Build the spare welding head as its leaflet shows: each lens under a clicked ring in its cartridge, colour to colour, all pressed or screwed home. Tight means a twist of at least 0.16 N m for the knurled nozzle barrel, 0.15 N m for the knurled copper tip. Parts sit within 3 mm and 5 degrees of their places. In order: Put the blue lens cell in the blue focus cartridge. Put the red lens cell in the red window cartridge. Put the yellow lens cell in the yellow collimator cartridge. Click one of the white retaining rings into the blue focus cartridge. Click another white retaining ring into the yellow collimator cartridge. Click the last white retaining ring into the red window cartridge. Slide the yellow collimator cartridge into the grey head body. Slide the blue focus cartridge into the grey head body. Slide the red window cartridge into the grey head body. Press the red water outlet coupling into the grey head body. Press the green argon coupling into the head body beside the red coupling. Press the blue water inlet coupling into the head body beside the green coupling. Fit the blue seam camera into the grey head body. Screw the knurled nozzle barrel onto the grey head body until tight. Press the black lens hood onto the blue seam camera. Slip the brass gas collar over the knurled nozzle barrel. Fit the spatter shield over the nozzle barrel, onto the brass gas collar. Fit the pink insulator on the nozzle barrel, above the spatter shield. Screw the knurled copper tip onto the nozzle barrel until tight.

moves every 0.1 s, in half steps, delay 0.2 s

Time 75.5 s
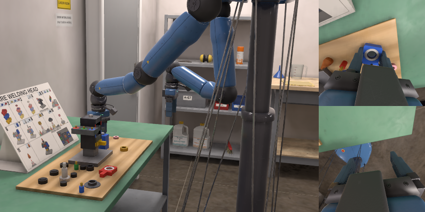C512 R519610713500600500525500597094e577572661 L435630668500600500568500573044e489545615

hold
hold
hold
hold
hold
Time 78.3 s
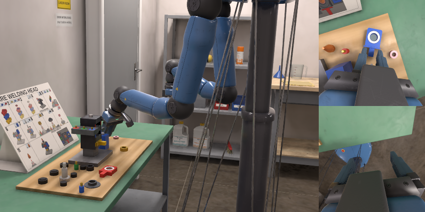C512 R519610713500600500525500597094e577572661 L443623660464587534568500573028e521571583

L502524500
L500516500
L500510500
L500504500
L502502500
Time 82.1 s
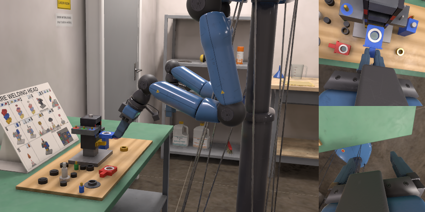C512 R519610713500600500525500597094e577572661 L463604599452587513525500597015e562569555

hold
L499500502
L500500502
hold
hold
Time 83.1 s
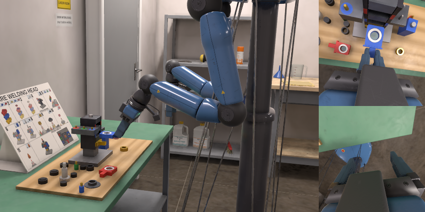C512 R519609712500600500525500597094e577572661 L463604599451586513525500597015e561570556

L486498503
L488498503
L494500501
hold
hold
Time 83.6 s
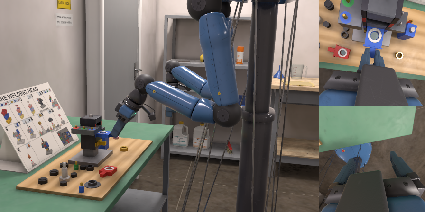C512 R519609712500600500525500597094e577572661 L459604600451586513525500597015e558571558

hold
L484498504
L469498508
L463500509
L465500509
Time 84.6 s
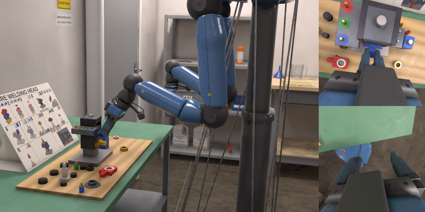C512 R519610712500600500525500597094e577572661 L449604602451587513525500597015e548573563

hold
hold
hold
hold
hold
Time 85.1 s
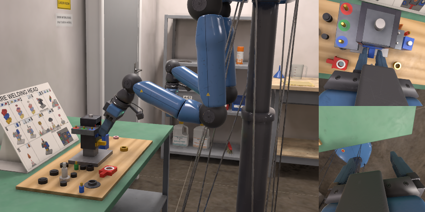C512 R519610713500600500525500597094e577572661 L448604603452587513525500597025e547573563

hold
hold
hold
L500500498
hold
hold
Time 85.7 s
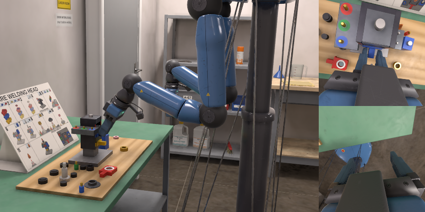C512 R519609712500600500525500597094e577572661 L448604603452587513525500597025e547573563

hold
L525498494500506500503
L550500485500516498500
L545508472497538495500
L527516460496560491500
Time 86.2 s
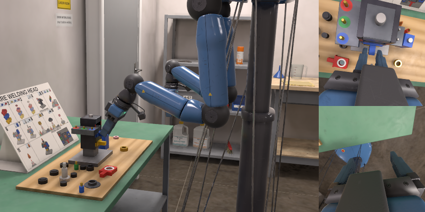C512 R519610713500600500525500597094e577572661 L453604601453587515530500595025e553572561

L510524450493572489500
L500528442492576492500
L496530435490578492500
L495530431488580493500
L494530429488580493500
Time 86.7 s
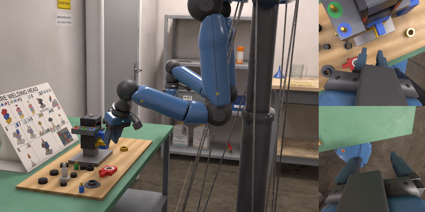C512 R519610713500600500525500597094e577572661 L456611587477591533582500557028e548573569

L496528427486580495500
L495528425485580500500
L493530425485580500500
L493532440488564501500
L494534460492542502500
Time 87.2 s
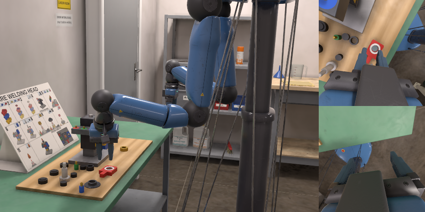C512 R519609712500600500525500597094e577572661 L455619567504595530599500484028e529574567

L499524480494522501500
L500510494
hold
hold
hold
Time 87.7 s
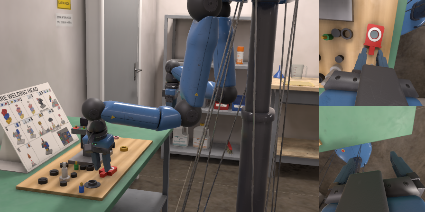C512 R519609712500600500525500597094e577572661 L454624561509596525593500464028e526573566

hold
hold
L498500500
hold
hold
L500512500
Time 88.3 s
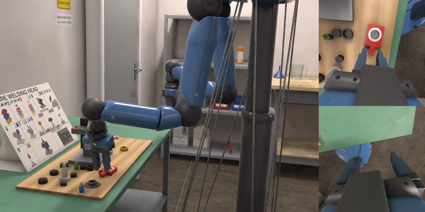C512 R519609712500600500525500597094e577572661 L454624561509597524593500464028e526573566

L502524500
L502522500
L502516500
L500510500
L500506500
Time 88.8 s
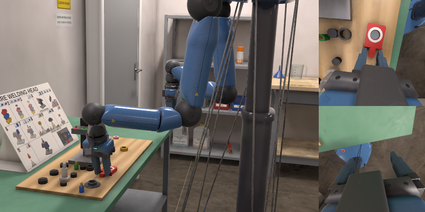C512 R519609712500600500525500597094e577572661 L454629561509597524593500465028e526573566

hold
hold
L500500500500500500472
hold
hold
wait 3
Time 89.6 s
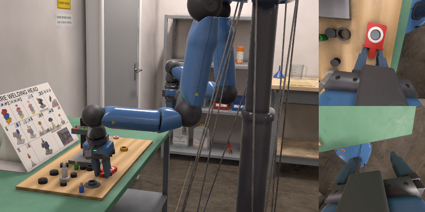C512 R519610712500600500525500597094e577572661 L454630561509597524593500465022e526573566

hold
hold
L500490500
L503482503500498500500
L511474518500480500500
L519468534500456500500
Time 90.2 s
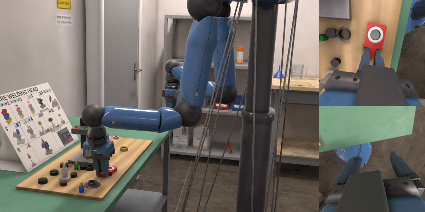C512 R519610712500600500525500597094e577572661 L454628561509597524594500465015e527573566

L526458547500438500500
L533450556502426500500
L536448559502420500500
L536448559502420500500
L533448558502420500500
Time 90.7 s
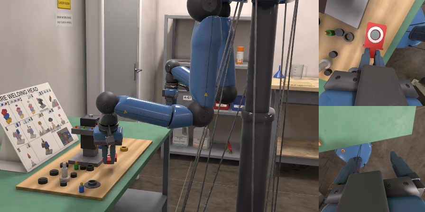C512 R519610712500600500525500597094e577572661 L461617573495597525599501516015e544574569

L533448556502420500500
L534450553502422500500
L532452552502424500500
L511454553502428500500
L487460555502436500500
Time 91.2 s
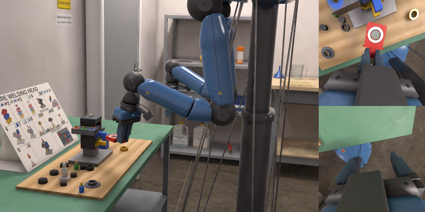C512 R519610712500600500525500597094e577572661 L470603588479597515560501580015e557571563

L465474540502460500500
L456490522502484500500
L469498510
hold
hold
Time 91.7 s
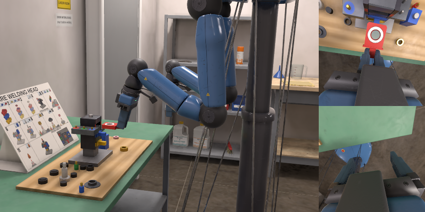C512 R519610713500600500525500597094e577572661 L464596598475597507525500597015e545573564

hold
hold
L498500500
L494500501
L488500503
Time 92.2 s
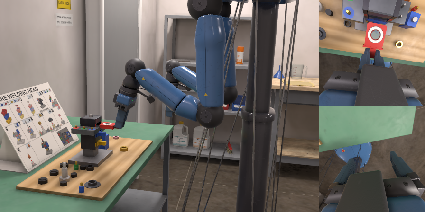C512 R519609712500600500525500597094e577572661 L464596598475596507525500597015e545573564

L484498504500498500500
L484498504
L486500503
L486498503
L488500503
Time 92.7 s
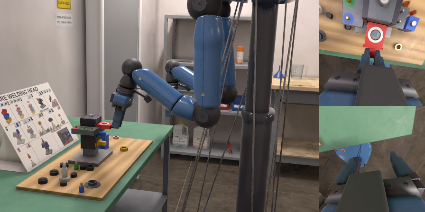C512 R519609712500600500525500597094e577572661 L461596599475597506525500597015e541574566

hold
hold
hold
hold
hold
L502498500
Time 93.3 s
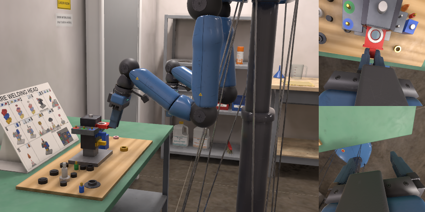C512 R519610712500600500525500597094e577572661 L459596600475597506525500597015e540574567

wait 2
L486500503
L471500507
L463498509
L465498509
L471500507
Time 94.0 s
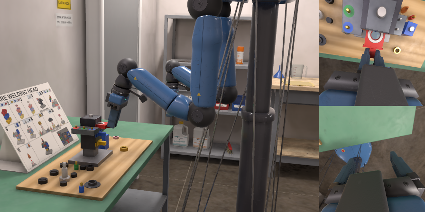C512 R519609712500600500525500597094e577572661 L455596601475597506525500597015e535574569

L479500505
L486498503
L490500502500500500510
L494500501
hold
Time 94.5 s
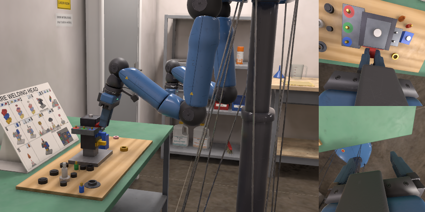C512 R519609712500600500525500597094e577572661 L449596602475597506525500597015e530574571

hold
hold
hold
hold
hold
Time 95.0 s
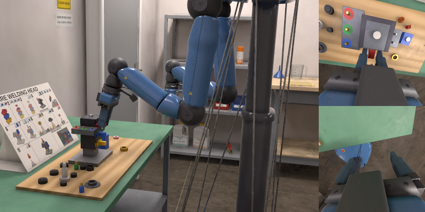C512 R519610712500600500525500597094e577572661 L448596603475597506525500597025e530574571

L523484494
L541466492500502502494
L525442510504506507500
L495428536505510511500
L469450566503516505500
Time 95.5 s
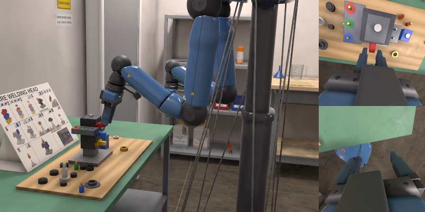C512 R519610712500600500525500597094e577572661 L453591602473596507526500597025e532574570

L454486586501520498500
L448520589495520489500
L454542586491522480500
L460554578487522474500
L465560573485520473500
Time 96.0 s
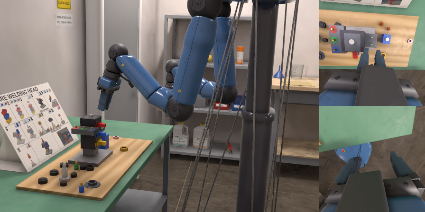C512 R519610713500600500525500597094e577572661 L444586622477597511541500591019e514570582

L466568570486518477500
L465574565492518485500
L472584553496514491500
L479592538497510495500
L489582521500506498500
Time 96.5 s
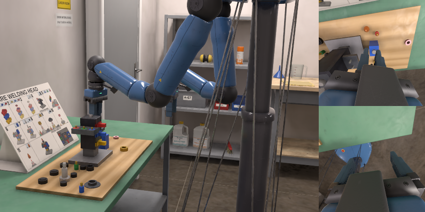C512 R519610713500600500525500597094e577572661 L434604641498600501557500582019e498561596

L496562507
L500534500
hold
hold
hold
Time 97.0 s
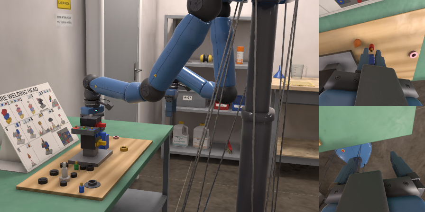C512 R519609712500600500525500597094e577572661 L432620646500600500560500580019e496559598

L500514500
L500526498
L500522498500502500500
L500514500
L500508500
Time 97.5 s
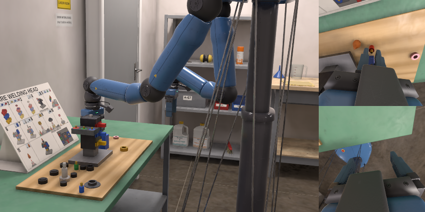C512 R519610713500600500525500597094e577572661 L432624645500600500560500580019e496559598

L502506500
hold
hold
L500498500500500500481
hold
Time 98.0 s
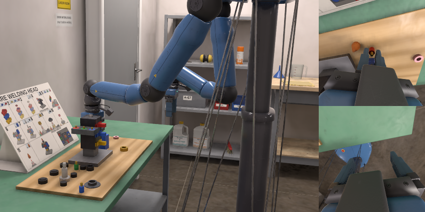C512 R519610712500600500525500597094e577572661 L432626645500600500560500580019e496559598

hold
L500500500
hold
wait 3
L500492500
L500480500
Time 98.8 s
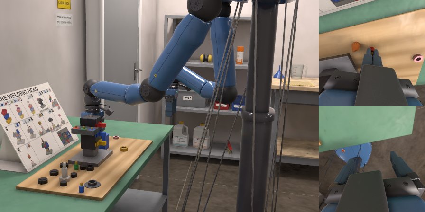C512 R519610712500600500525500597094e577572661 L432626645500600500560500580006e496559598

L502458500
L506434499
L514412497
L529408493
L560438485
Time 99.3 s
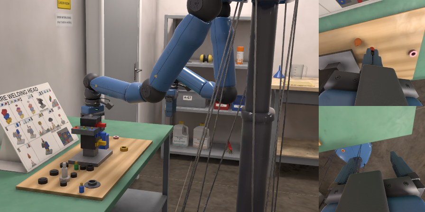C512 R519610712500600500525500597094e577572661 L433614645500600500560500580006e497560597

L589476477
L601512474
L599534475
L581538479
L558530485
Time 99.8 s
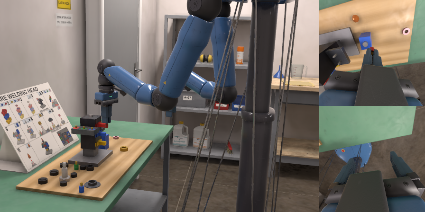C512 R519610713500600500525500597094e577572661 L453606640499600500560500580006e514569588

L531516492
hold
hold
hold
hold
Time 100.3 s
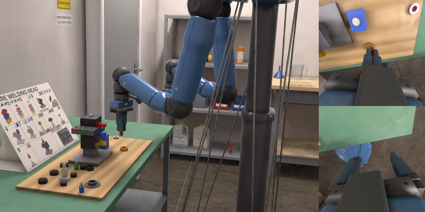C512 R519609712500600500525500597094e577572661 L463611637500600500560500580006e520571584

B498503500
B494510500
B489518500
B485525500
B482531500
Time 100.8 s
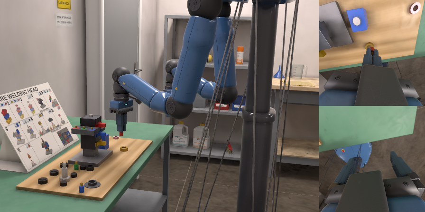C512 R520610710500600500525500597094e578572656 L464611635500600500560500580006e521571579

B480536500
B477540500
B476542500
B476542500
B476542500
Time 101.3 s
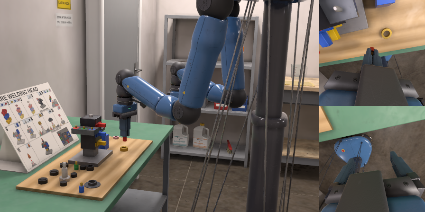C512 R526610688500600500525500597094e584572634 L470611613500600500560500580006e527571557

B476540500
B478537500
B481533500
B485528500
B489520500
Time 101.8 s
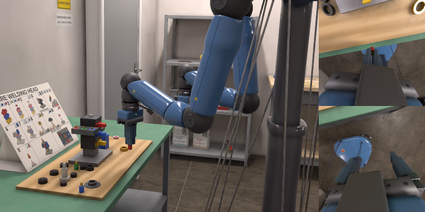C512 R533609663500600500525500597094e591572610 L477611588500600500560500580006e534571533

B492513501
B496506500
hold
hold
hold
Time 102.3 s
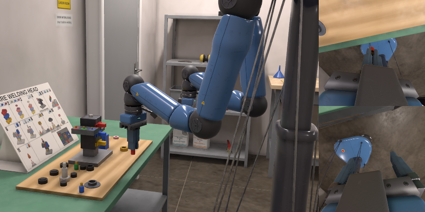C512 R535609654500600500525500597094e593572603 L479611579500600501560500580006e536571526

hold
hold
hold
hold
hold
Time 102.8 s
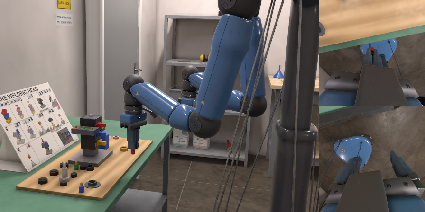C512 R535609655500600500525500597094e593572603 L479611579500600500560500580006e536571526

L481482507
L461460510
L443444512503500505500
L432436515509500512500
L426432519510500514500
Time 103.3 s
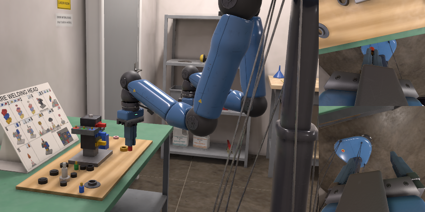C512 R535610655500600500525500597094e593572603 L474605581500600501560500580006e530569530

L424432519507500513500
L422442520504500507500
L416452519
L412464520495500495500
L410476519491500488500
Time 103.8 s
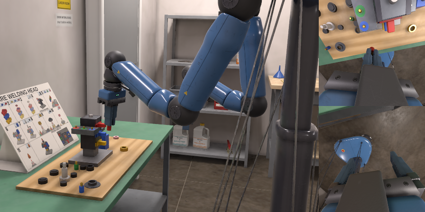C512 R535609655500600500525500597094e593572603 L453588586490599507560500580006e514561539

L410486519491500488500
L412496518494500491500
L436510514497500495500
L463518509
L484514504
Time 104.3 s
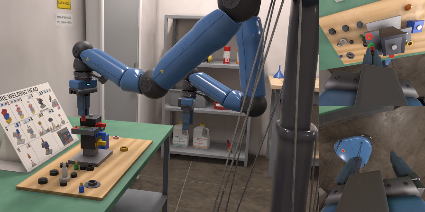C512 R535610655500600500525500597094e593572603 L428584591500600500561500580006e493540549

hold
hold
hold
L500506498
L501512498
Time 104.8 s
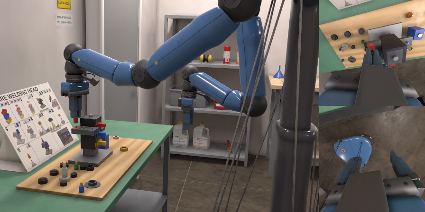C512 R535609655500600500525500597094e593572603 L425586592500600500560500580006e492538549

L501514498
L502514500
L502514500
L500514500
L500514500
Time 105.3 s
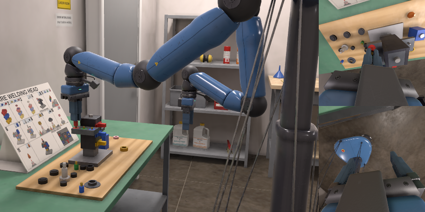C512 R535609655500600500525500597094e593572603 L425589592500600500560500580006e492539549

hold
hold
L500520500
L500526500
L502532500
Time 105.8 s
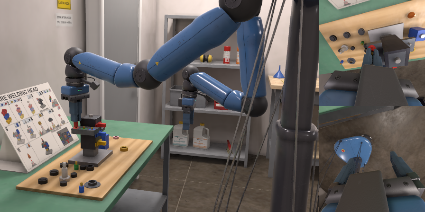C512 R535609654500600500525500597094e593572603 L425590592500600500560500580006e492539549

L502536500
L502530500
L502528500
L502514500
L502502500
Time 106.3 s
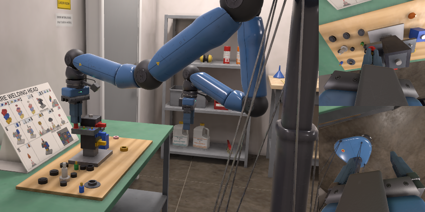C512 R536609654499600500525500597094e593572603 L425591592499600500560501580006e492539549

L502498500
hold
hold
L502500500
L502502500500500500511
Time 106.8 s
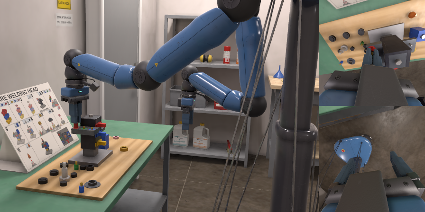C512 R535609655500600500525500597094e593572603 L425591592500600500560500580006e492540549

L504504499
hold
hold
hold
hold
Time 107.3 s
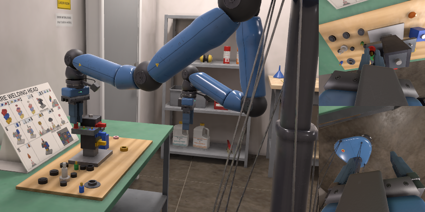C512 R535609655500600500525500597094e593572603 L425591592500600500560500580017e493540549

hold
hold
hold
L500498498
hold
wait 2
